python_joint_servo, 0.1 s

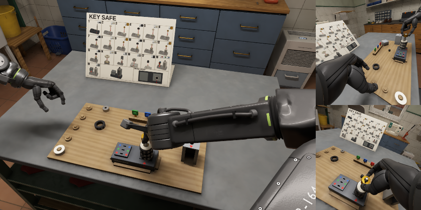R joints 122 36 -128 132 49 -48 124, 451 -43 146, -1 38 -93, 100 -1 -1, 10, tips 12 24 104, 13 55 105, 5 38 53, -8 34 48, -18 34 44. L joints 98 68 -108 85 141 -59 -29, 509 296 141, -32 -42 -85, -79 62 -1, 28, tips 12 -12 104, 12 -67 105, 5 -37 62, -8 -33 56, -18 -33 50. Torso joints 723. Base. Camera 82 -174 638, 70 18 -69, 24 -97 -1
right.servo_j([2.125, 0.635, -2.232, 2.305, 0.853, -0.842, 2.156])
right.gripper.move(0.010)
right.move_thumb(0.012, 0.024, 0.104)
right.move_index(0.013, 0.055, 0.105)
right.move_middle(0.005, 0.038, 0.053)
right.move_ring(-0.008, 0.034, 0.048)
right.move_little(-0.018, 0.034, 0.044)
left.servo_j([1.716, 1.194, -1.891, 1.477, 2.456, -1.035, -0.509])
left.gripper.move(0.028)
left.move_thumb(0.012, -0.012, 0.104)
left.move_index(0.012, -0.067, 0.105)
left.move_middle(0.005, -0.037, 0.062)
left.move_ring(-0.008, -0.033, 0.056)
left.move_little(-0.018, -0.033, 0.050)
torso.move(0.723)
base.move(0.000, 0.000, 0.000)

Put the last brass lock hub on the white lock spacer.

right.servo_j([2.065, 0.633, -2.236, 2.303, 0.776, -0.859, 2.189])
right.gripper.move(0.000)
right.move_thumb(0.014, 0.038, 0.101)
right.move_index(0.015, 0.042, 0.101)
right.move_little(-0.018, 0.034, 0.043)
left.move_thumb(0.012, -0.011, 0.104)
left.move_index(0.012, -0.068, 0.105)
left.move_ring(-0.009, -0.034, 0.055)
